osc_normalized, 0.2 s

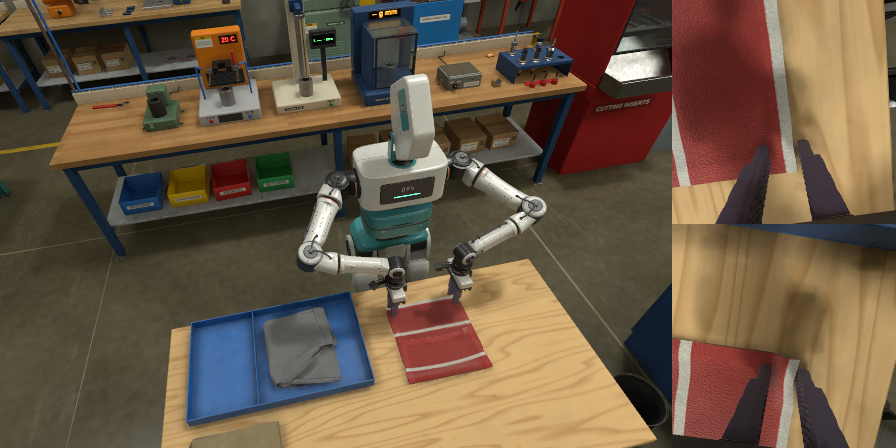R 374 -108 15, 0 0 -100, -100 0 0, 28. L 374 143 15, 1 0 -100, -100 0 -1, 32. Base. Camera 1221 -449 1386, -70 12 -70, 21 98 -4

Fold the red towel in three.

[-0.003, -0.001, 0.000, 0.003, 0.008, 0.002, 0.61, 0.000, 0.000, 0.006, 0.000, 0.000, 0.000, 0.58, 0.000, 0.000, 0.000]
